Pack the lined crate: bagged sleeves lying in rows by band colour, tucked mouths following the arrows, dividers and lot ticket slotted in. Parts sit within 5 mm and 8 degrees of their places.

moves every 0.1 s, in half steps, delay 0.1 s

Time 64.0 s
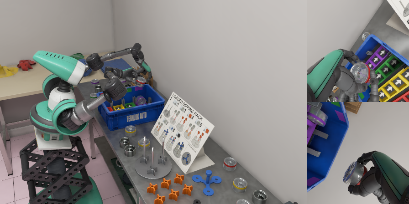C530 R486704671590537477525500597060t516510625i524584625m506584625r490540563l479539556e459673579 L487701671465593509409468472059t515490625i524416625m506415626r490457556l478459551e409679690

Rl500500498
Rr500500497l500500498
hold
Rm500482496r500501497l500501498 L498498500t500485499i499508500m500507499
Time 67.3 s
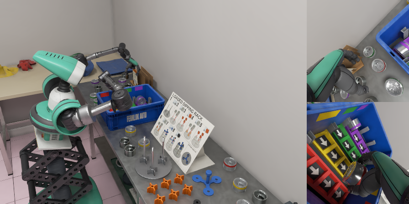C530 R450740655495596472582520553060t516510624i524584625m507584625r490542556l478542551e468692577 L463722744484599502410487458074t515498625i524409626m506409626r490460566l479461560e365699735

R470526481515528534500 L444546608499484477500e420534517
R477526484511520525500 L448548609497488485500
R484522490507512516500 L450548610500492490500
R491516494 L451554608
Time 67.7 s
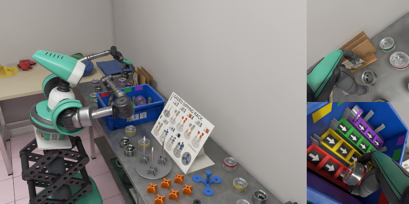C530 R444745652472595484585532541060t516510624i524584625m507584625r490542556l478542551e470697571 L454731764498600500414498449074t515498625i524409626m506409626r490460566l479461560e353704738

R498506500502502502500 L453552606
R500500500 L456550601
L460548593
L469540573
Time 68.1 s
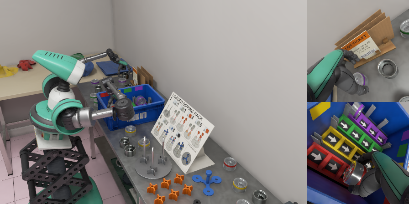C530 R443748651469594486585534539060t515510624i524584625m507584625r490542556l478542551e470699570 L444743789500600500415500448074t515498625i524409626m506409626r490460566l479461560e350709738

L478530550
L488518524
L496506507
hold
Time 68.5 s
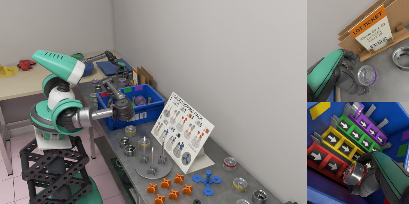C530 R443748651469594486585534539060t515510624i524584625m507584625r490542556l478542551e470699570 L440749798500600500415500448074t515498625i524409626m506409626r490460566l479461560e351711738

hold
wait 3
R500494498
hold
hold
